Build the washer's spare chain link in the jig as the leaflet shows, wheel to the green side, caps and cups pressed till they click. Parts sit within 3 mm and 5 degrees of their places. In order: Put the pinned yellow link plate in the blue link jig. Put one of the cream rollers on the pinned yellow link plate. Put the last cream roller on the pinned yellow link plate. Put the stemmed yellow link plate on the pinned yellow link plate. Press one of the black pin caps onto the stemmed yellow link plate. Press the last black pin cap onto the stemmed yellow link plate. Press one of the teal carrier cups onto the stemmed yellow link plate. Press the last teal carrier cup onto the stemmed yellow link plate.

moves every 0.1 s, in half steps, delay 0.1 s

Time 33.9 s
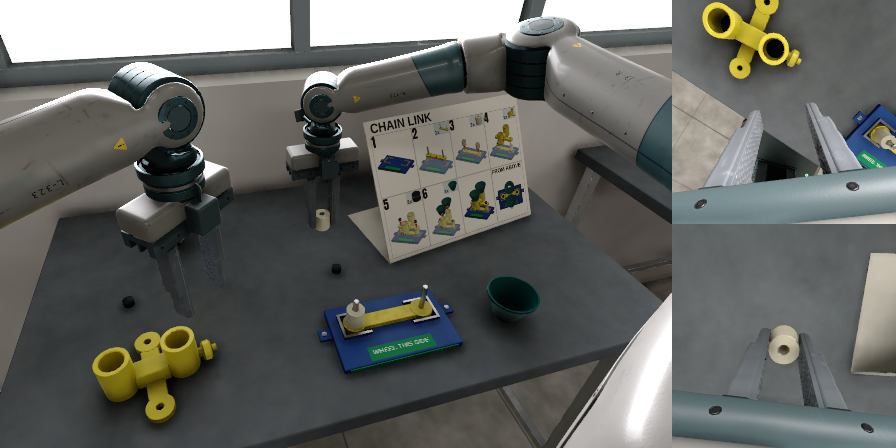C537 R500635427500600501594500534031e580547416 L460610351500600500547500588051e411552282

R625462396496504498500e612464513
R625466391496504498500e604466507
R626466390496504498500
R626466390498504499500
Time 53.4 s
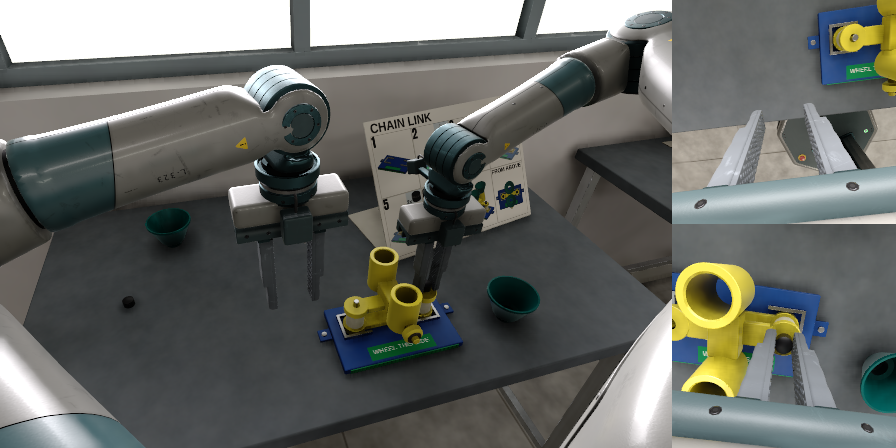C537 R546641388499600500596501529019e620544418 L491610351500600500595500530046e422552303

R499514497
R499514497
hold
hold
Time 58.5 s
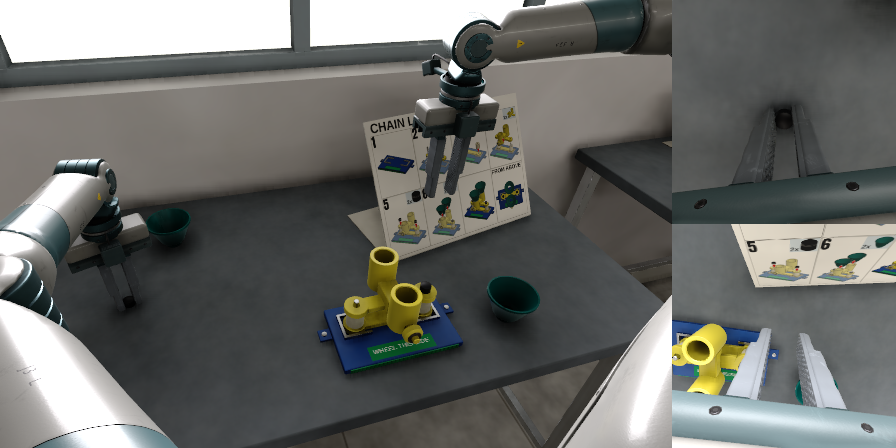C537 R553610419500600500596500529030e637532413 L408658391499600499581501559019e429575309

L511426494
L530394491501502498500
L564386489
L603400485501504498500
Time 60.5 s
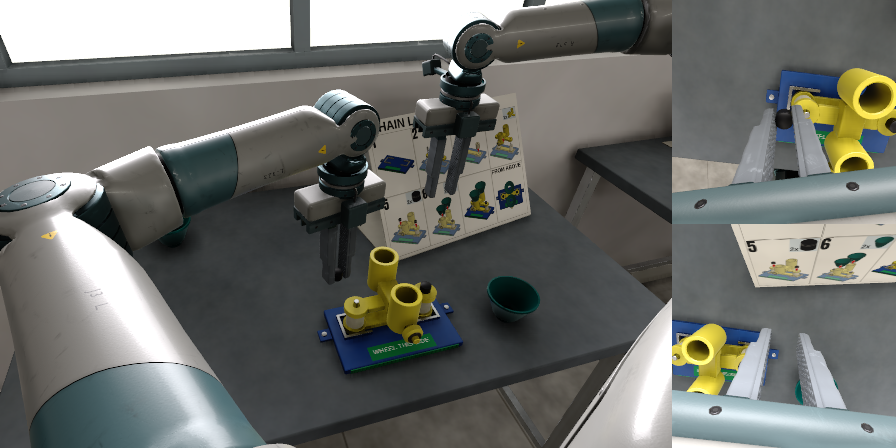C537 R553610419500600500596500529030e637532413 L508627378499600499585501553019e443563325

L520550494
L504532495
hold
hold
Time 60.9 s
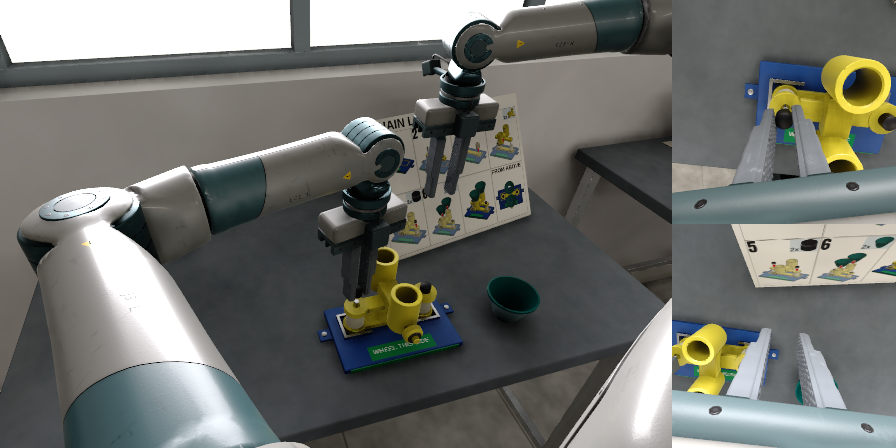C537 R553610419500600500596500529030e637532413 L515635378499600500585501552019e447569327

L501498498
hold
hold
L500504500
L500510500
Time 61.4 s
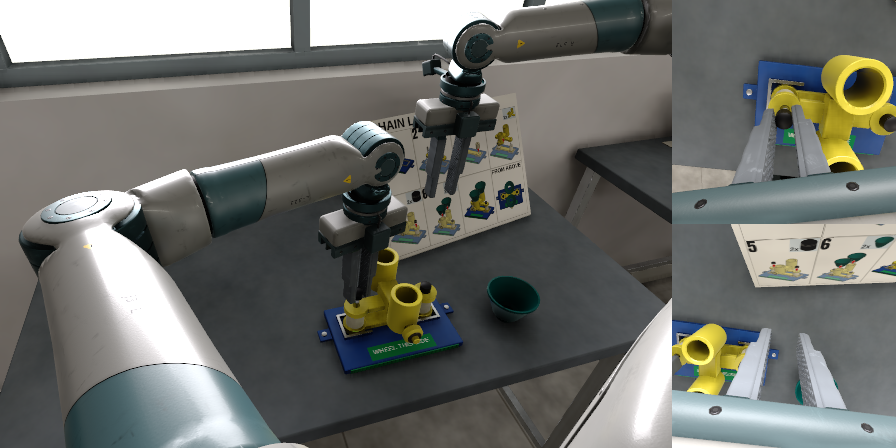C537 R553610419500600500596500529030e637532413 L515636378499600500585501552019e447569327

L500516500
L501518498
L501520498
L499520497
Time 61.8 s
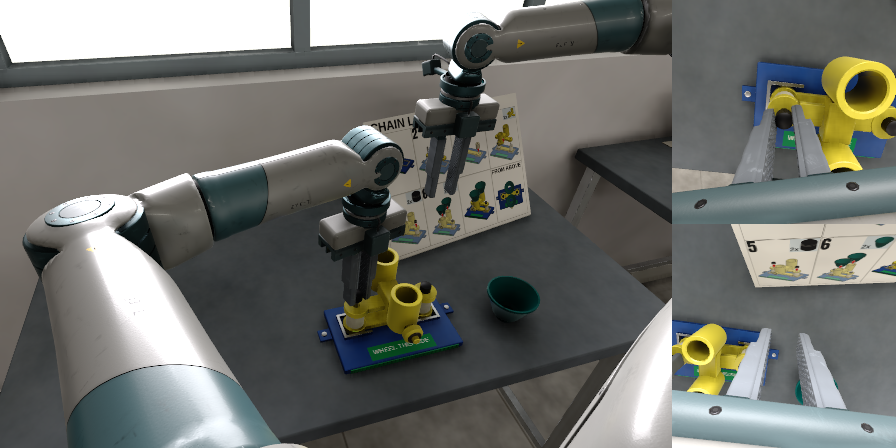C537 R553610419500600500596500529030e637532413 L515638378499600500585501552019e447571327

L499518497
L500520496
L499524497
L499514497
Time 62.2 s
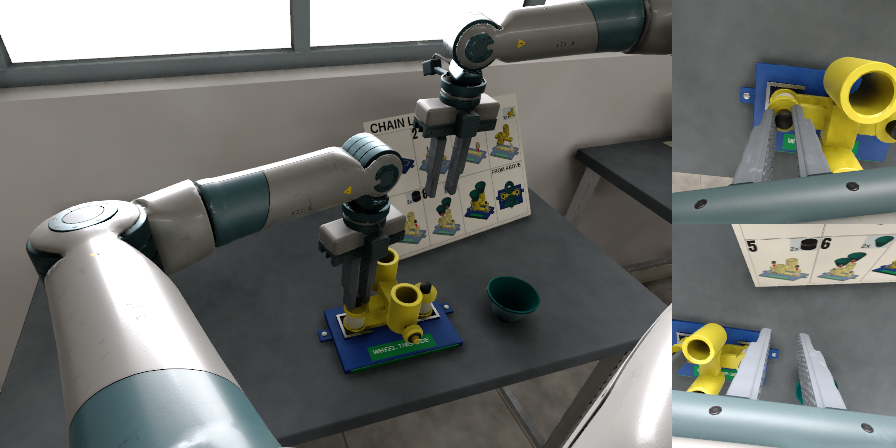C537 R553610419500600501596500529030e637532413 L515641378499600500585501552019e448572327

hold
hold
L499504497
L499498497
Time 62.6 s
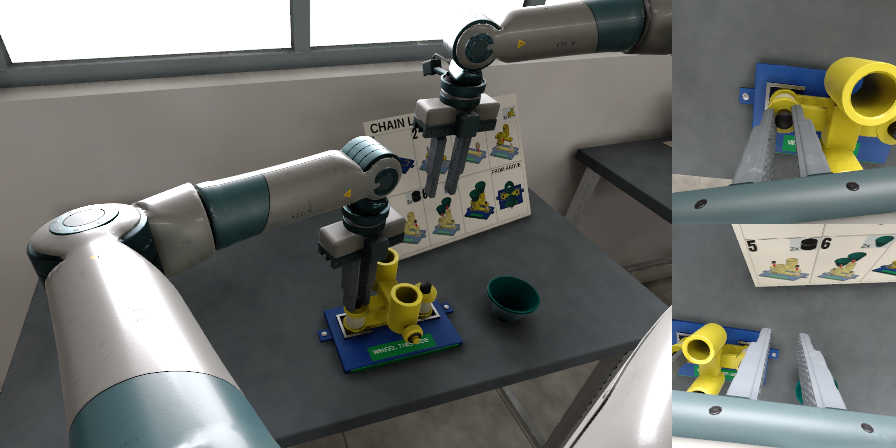C537 R553610419500600501596500529030e637532413 L515641378499600500585501552019e447573326

L499496497
hold
hold
hold
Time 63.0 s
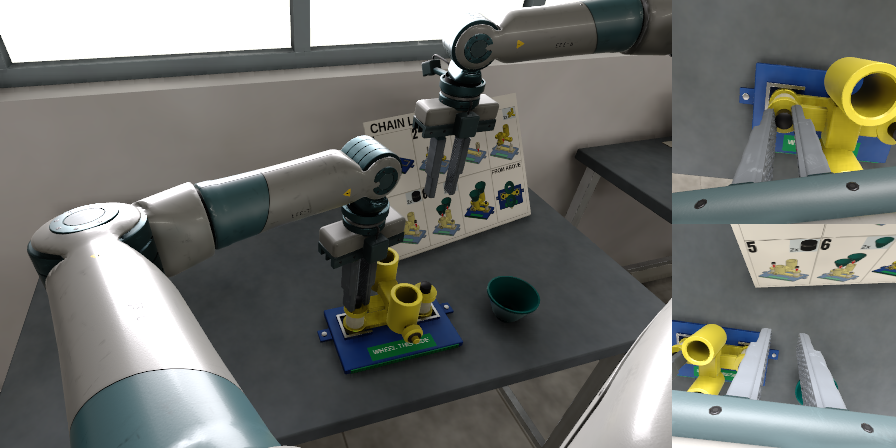C537 R553610419500600500596500529030e637532413 L515641378499600500585501552019e447572326

hold
L501496498500500500517
hold
hold
hold
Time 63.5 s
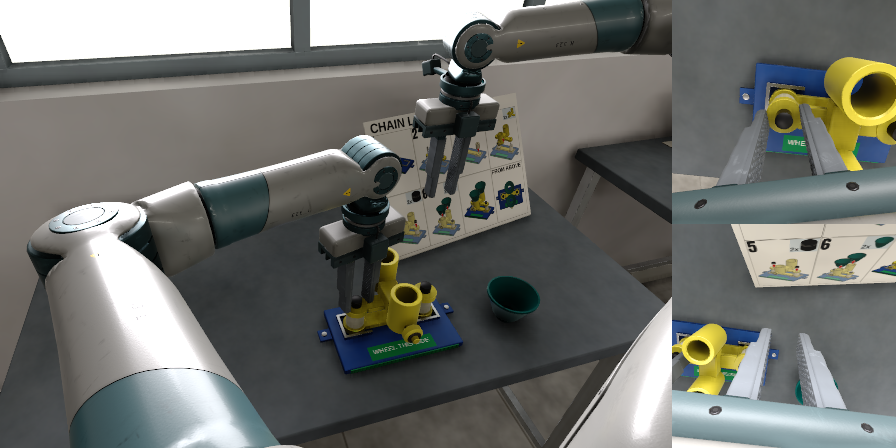C537 R553610419500600500596500529030e637532413 L515641378499600500585501552036e447572327

L499484497
L499458497
L484428506505500502500
L458406521510498507500
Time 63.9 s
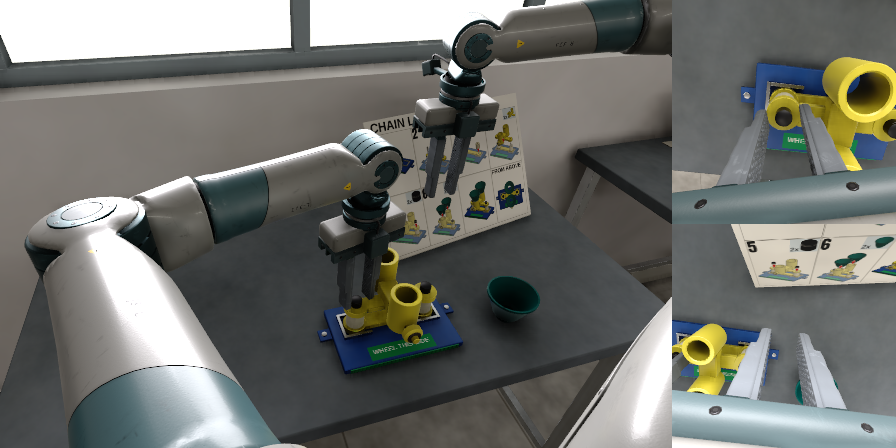C537 R553610419500600500596500529030e637532413 L515638378499600500585501552036e447571327

L420408541516496509500
L385430561517496510500
L359458575519496511500
L347476583520498513500
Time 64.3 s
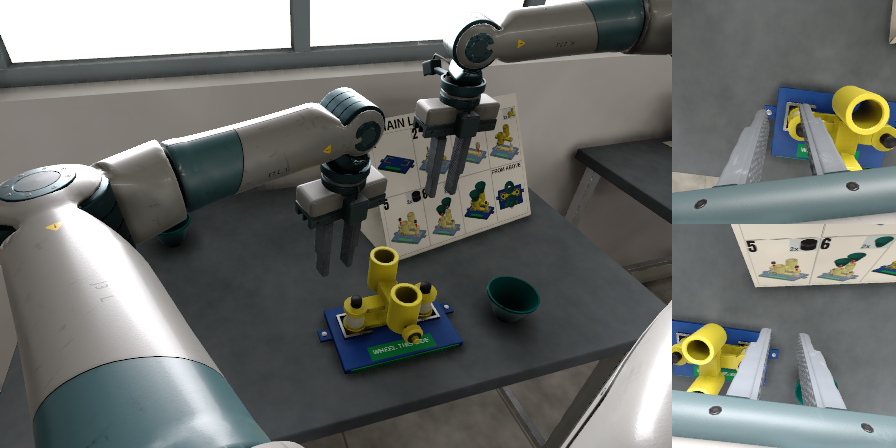C537 R553610419500600500596500529030e637532413 L502625385495600508584500554036e443561325

L342486585520498513500
L342488585521498516500
L340490584522496514500
L340490584522496514500
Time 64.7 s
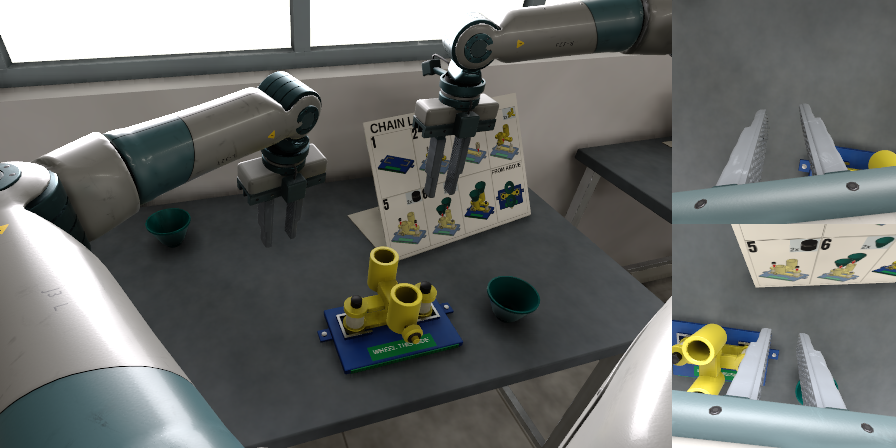C537 R553610419500600500596500529030e637532413 L477622400488598518584500555036e436558319

L339490586522496514500
L339490586521496516500
L339488586521496516500
L342488585521496516500
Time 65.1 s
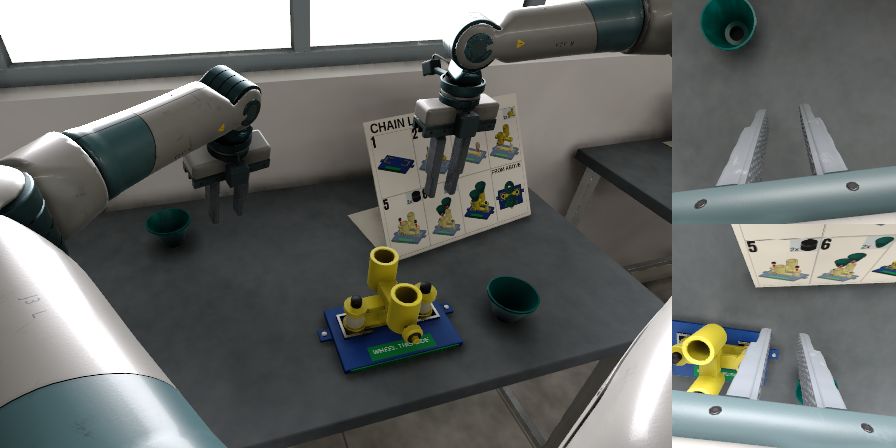C537 R553610419500600501596500529030e637532413 L451621415480594529582500557036e433557316

L345490582521498516500
L353498579521498516500
L377510565518498513500
L409522547515498511500
